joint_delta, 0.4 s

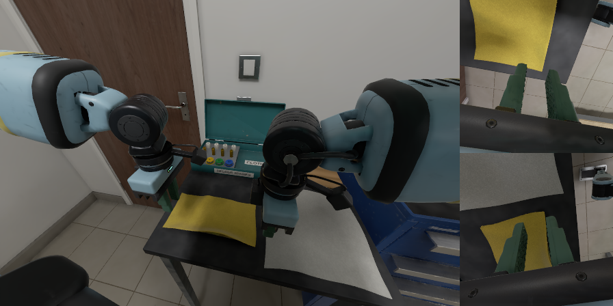R joints 146 12 -102 106 -68 77 -10, 409 14 100, 1 1 -100, -99 -16 -1, 24. L joints -6 130 45 130 116 -71 -20, 385 243 104, -1 -1 -100, -99 -14 1, 24. Torso joints 355. Base. Head 20 36. Camera 214 30 413, 76 28 -58, 34 -94 0

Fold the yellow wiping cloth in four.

R497601492515489532421500 L501504505482510491487500 B500500500
